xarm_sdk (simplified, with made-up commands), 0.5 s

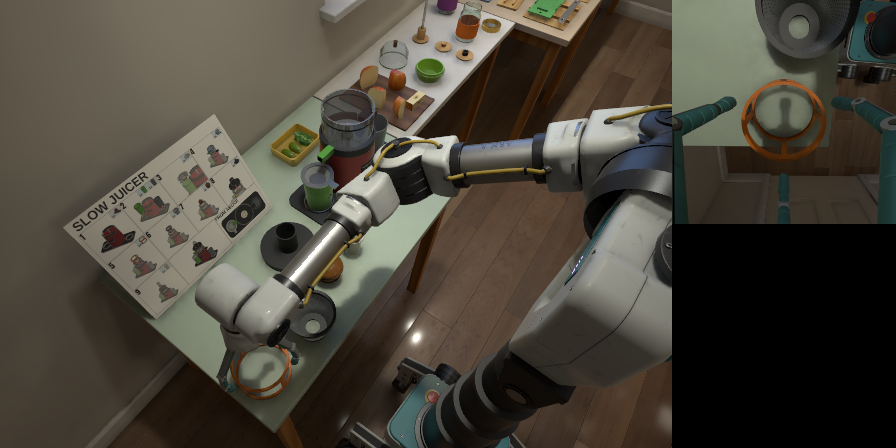R 413 259 100, 0 0 -100, -90 43 0, 136, tips 0 -75 200, 64 37 200, -65 37 200. Base. Camera 105 367 990, 37 -43 -82, -76 -65 0
arm.set_servo_cartesian([412.9, 258.7, 100.4, 179.9, 0.1, -115.6])
arm.set_gripper_position(663)
arm.move_thumb(0.0, -74.7, 199.5)
arm.move_index(64.3, 37.3, 199.6)
arm.move_middle(-64.9, 37.1, 199.7)
base.move(0.0, 0.0, 0.0)

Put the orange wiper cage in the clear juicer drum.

arm.set_servo_cartesian([413.4, 256.9, 74.6, 179.9, 0.0, -115.2])
arm.set_gripper_position(581)
arm.move_thumb(0.0, -64.4, 199.5)
arm.move_index(55.7, 32.2, 199.6)
arm.move_middle(-56.2, 32.5, 199.7)
base.move(0.0, -0.1, 0.0)
